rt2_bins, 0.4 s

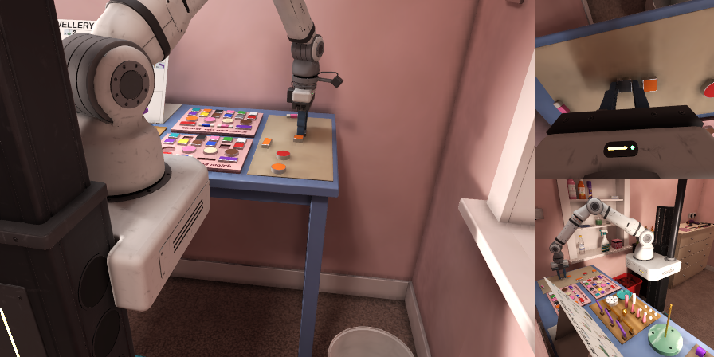R 629 -233 802, -1 0 -100, -100 3 1, 27. Base. Camera -483 -346 1229, 87 16 -47, 20 -98 2

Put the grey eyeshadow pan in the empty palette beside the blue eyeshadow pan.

0 128 128 134 128 128 128 210 128 128 128
